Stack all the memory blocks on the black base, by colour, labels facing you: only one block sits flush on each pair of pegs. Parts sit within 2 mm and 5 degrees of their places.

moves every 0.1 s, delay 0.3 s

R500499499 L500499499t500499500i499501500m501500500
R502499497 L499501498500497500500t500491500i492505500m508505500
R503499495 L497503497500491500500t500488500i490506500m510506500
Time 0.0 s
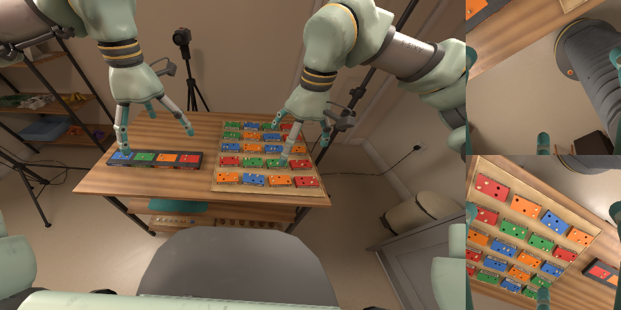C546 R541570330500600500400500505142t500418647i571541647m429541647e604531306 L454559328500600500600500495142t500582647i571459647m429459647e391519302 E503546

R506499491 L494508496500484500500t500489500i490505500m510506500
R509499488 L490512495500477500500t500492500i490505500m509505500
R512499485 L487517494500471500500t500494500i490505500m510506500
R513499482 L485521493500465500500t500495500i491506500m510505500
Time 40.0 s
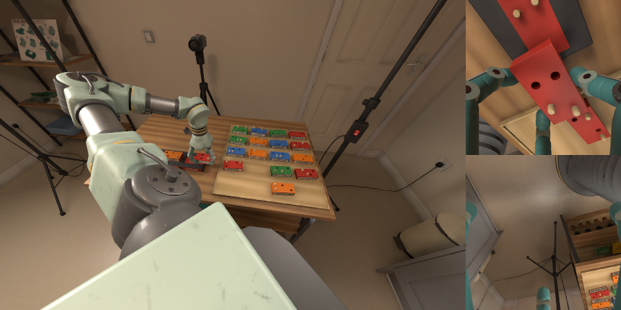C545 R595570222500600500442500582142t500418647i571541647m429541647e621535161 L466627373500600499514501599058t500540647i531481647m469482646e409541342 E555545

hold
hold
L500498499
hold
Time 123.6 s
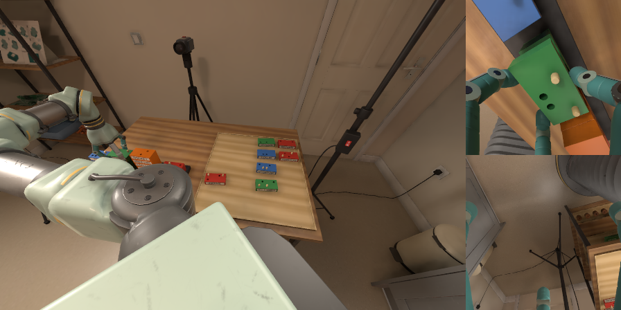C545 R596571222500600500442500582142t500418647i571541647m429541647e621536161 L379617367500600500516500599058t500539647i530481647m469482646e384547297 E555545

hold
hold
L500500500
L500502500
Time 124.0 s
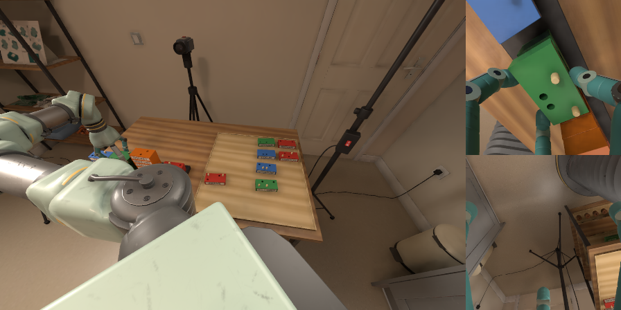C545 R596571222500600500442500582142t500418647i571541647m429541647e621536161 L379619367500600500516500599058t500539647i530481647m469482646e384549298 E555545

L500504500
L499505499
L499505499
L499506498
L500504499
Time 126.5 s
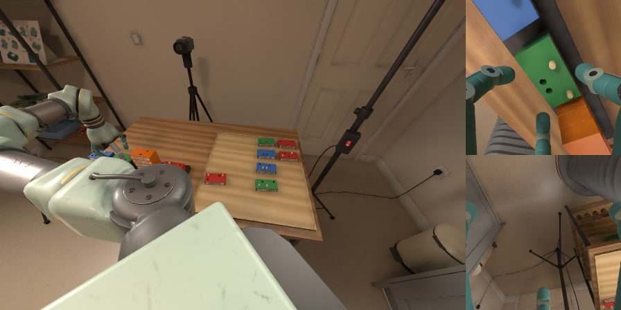C545 R596571222500600500442500582142t500418647i571541647m429541647e621535161 L380613367500600500516500599077t500549647i539477647m461477647e384546298 E555545

L574489506500499500500i501500500e505500519
L576497506e506507525
L576501506e509509533
L576504505500499499500e513511540
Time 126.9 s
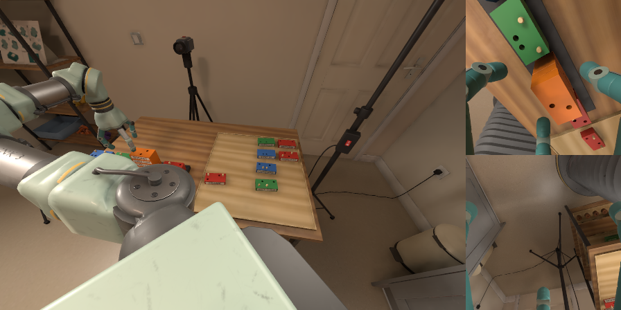C545 R596570222500600500442500582142t500418647i571541647m429541647e621535162 L398600369500600501516500599086t500551646i543474647m456475647e385537299 E555545

L577505506e516511544
L577506506e520513548
L577506506e526513552
L576507506500499500500e531516555
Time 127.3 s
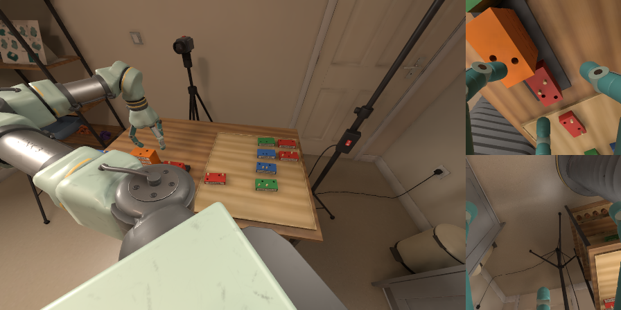C545 R595570222500600500442500582142t500418647i571541647m429541647e621535161 L425601372499600500514500599086t500551646i544474647m456475647e388540309 E555545

L576508505
L576508506
L576510505500499499500
L576510505
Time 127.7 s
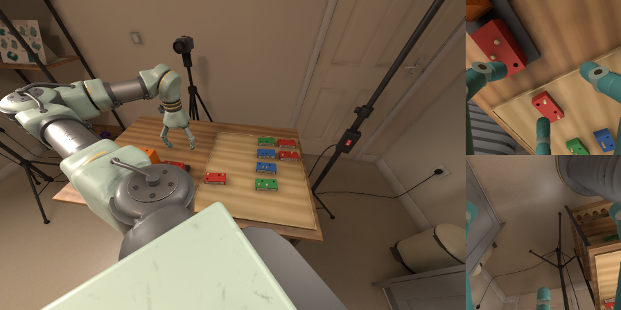C545 R595570222500600500442500582142t500418647i571541647m429541647e621535161 L453604374499600500514500599086t500551646i544474647m456475647e396544327 E555545

L575510506
L575511506
L575512506
L576512505500499500500
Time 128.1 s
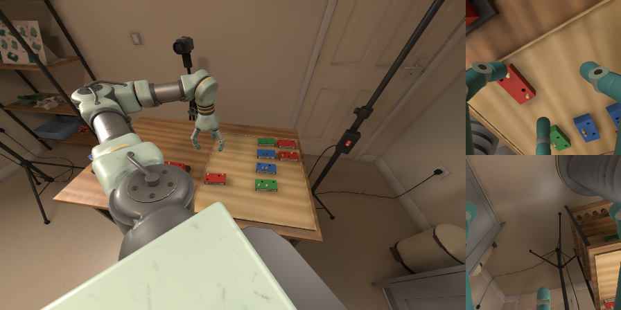C545 R595571222500600500442500582142t500418647i571541647m429541647e621535161 L480608377500600500512500599086t500551646i544474647m456475647e413549347 E555545

L576513505
L576513505
L575514505501499499500
L574515506
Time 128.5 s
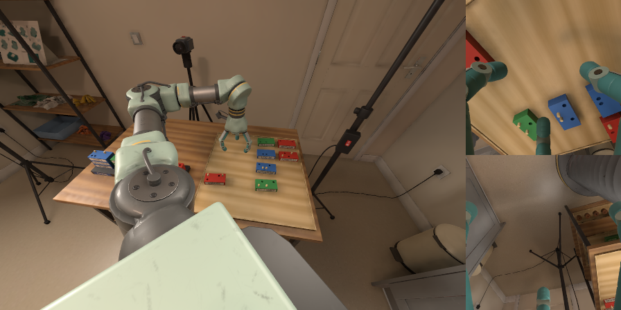C545 R595571222500600500442500582142t500418647i571541647m429541647e620535161 L507613379499600500512501599086t500551646i544474647m456475647e435555361 E555545

L574516506
L574517506
L572517505
L564517504501499500500
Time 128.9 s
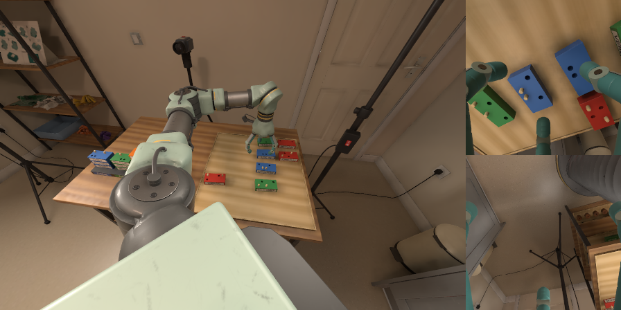C545 R595571222500600500442500582142t500418647i571541647m429541647e620535161 L534619382500600499511501599086t500551646i544474647m456475647e461561368 E555545

L554515504
L540512503
L527509502
L514505501
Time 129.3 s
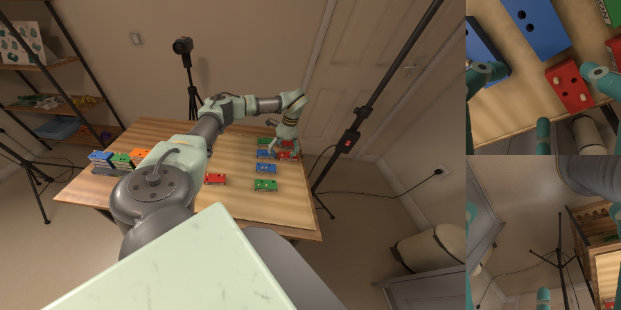C545 R595571222500600500442500582142t500418647i571541647m429541647e620535161 L559625384499600499510501599086t500551646i544474647m456475647e487565367 E555545

L505502500
hold
hold
hold
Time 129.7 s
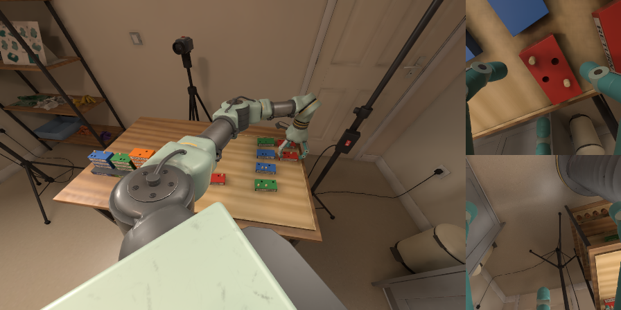C545 R595571222500600500442500582142t500418647i571541647m429541647e620535161 L568629385499600500510500600086t500551646i544474647m456475647e501567363 E555545

hold
hold
L499499500
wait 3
L499508499t500498500i498501500m502501500
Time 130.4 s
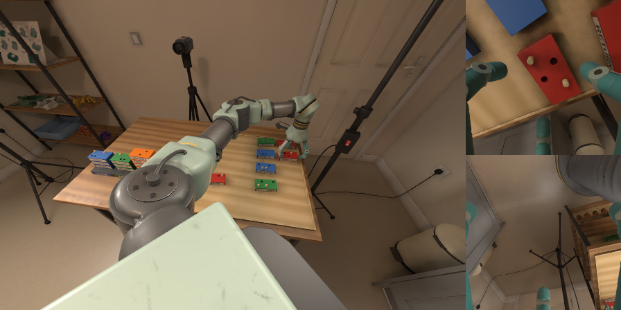C545 R595571222500600500442500582142t500418647i571541647m429541647e620535161 L568629385500600500510500600086t500551646i544474647m456475647e501567363 E555545

L499518499500500499500t500495500i494504500m506504500
L499523499t500499500i499501500m502501500
L499519499t500495500i494504500m506503500
L499511499t500499500i501500500m500499500
Li501500500m499500500
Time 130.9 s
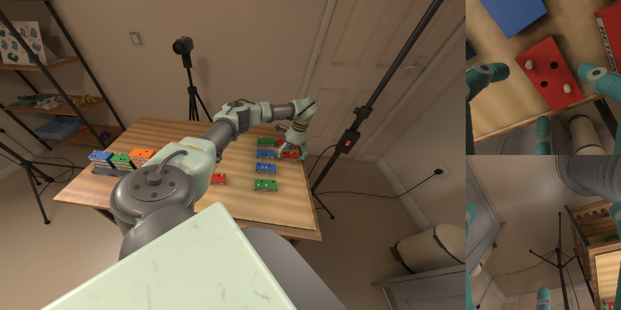C545 R595571222500600500442500582142t500418647i571541647m429541647e620535161 L568633385500600500510500600079t500548646i541476647m459477647e501569363 E555545

Li502499500m498499500
hold
hold
L499499499t500492500i492504500m507504500
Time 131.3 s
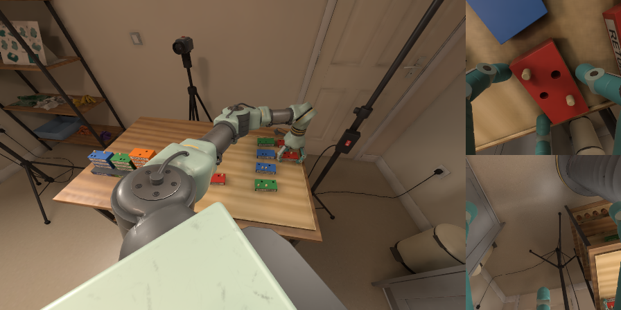C545 R595571222500600500442500582142t500418647i571541647m429541647e620535161 L568637385500600500510500600077t500547646i541477647m460477647e501572362 E555545

Lt500488500i489506500m510506500
Lt500492500i493504500m507504500
L498497499t500499499i497502499m503502499
L496490499t500499499m502502499
L492481498t500494499i495504499m505504499
L481473496t500493499i496504499m504504499
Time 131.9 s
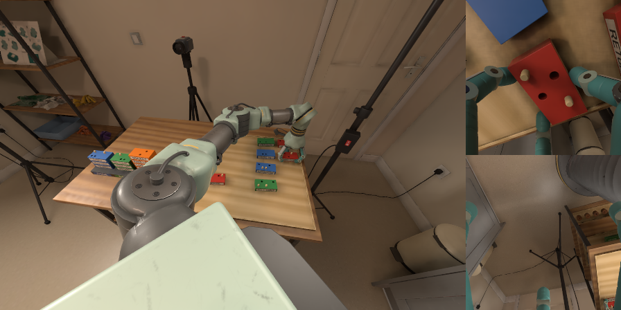C545 R595571222500600500442500582142t500418647i571541647m429541647e620535161 L568637385500600500510500600062t500539647i533480647m467480647e501572362 E555545

L467469494
L449468490i498504499m501503499
L434471487
L425476485499501500500i499504500m501504500
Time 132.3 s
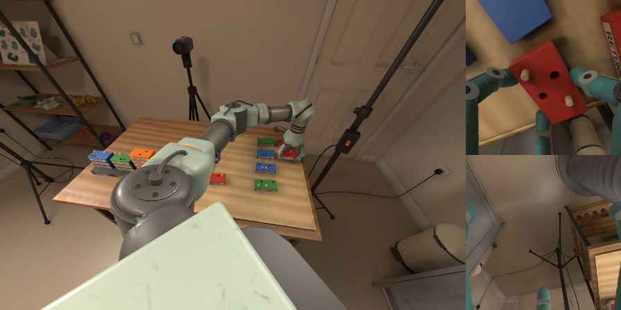C545 R595571222500600500442500582142t500418647i571541647m429541647e620535161 L566633384500600500510500600058t500540646i531481646m469481646e497569364 E555545

L421481485
L420485484
L420487484499501501500
L420490484
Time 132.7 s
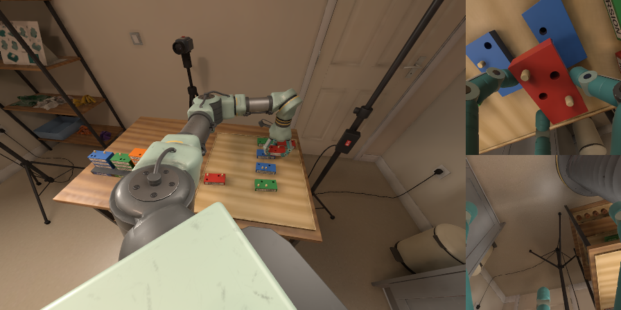C545 R595571222500600500442500582142t500418647i571541647m429541647e620535161 L545623380501600501510499599058t500540646i531481646m469481646e475564368 E555545

L420491484
L419493484500501500500i500505499m500504499
L419493483
L420494483e431478458
